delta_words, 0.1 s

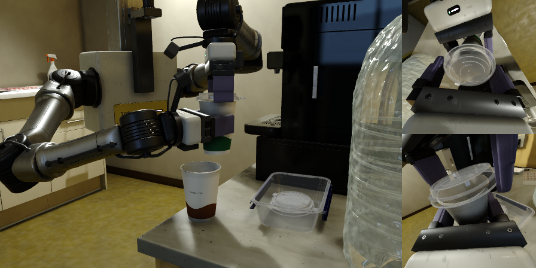R 34 121 727, 85 -3 53, 53 6 -84, 62. L 39 71 725, 1 99 -12, -8 12 99, 92. Base. Camera 1086, 0 20 98, 100 2 0

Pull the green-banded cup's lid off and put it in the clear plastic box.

R right 0 close 2 L up 4 tipaway 1 close 10 B500500500
